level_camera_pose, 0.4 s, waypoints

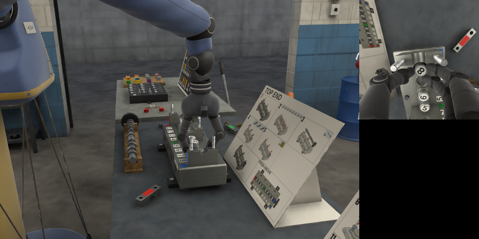R 57 394 906, 0 100 0, -100 0 0, 21, tips 0 -22 176, 15 26 178, -15 17 177. Base. Camera 513, -1 31 95, 100 2 0
R514599476500600500400500500021t500500500i500500500m500500500 B500500500

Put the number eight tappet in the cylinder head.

R514598476500600500400500500026t500496500i500503500m500506500
